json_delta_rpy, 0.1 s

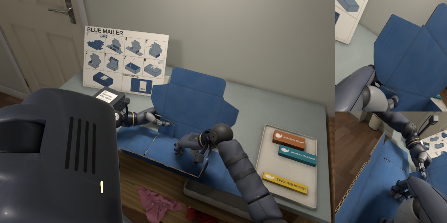R 519 -39 817, 1 0 -100, 21 98 0, 51, tips 15 14 125, 21 80 126, 4 80 125, -12 81 122, -27 83 109. L 628 84 860, 1 -98 -22, -99 -4 10, 7, tips 16 -36 122, 21 -59 124, 5 -57 124, -13 -56 122, -28 -58 110. Base. Camera -27 -184 1601, 67 28 -69, 40 -92 1

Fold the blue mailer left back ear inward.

{"right": {"grip": 0.52}, "left": {"position": {"x": -1.6, "y": 1.4, "z": 0.7}, "thumb": {"thumb_x": 0.0, "thumb_y": 1.6, "thumb_z": 0.6}, "index": {"index_x": 0.0, "index_y": -2.3, "index_z": 0.6}, "middle": {"middle_x": 0.0, "middle_y": -1.9, "middle_z": 1.1}, "ring": {"ring_x": 0.0, "ring_y": -2.4, "ring_z": 0.0}, "little": {"little_x": -0.1, "little_y": -2.4, "little_z": 0.0}}}
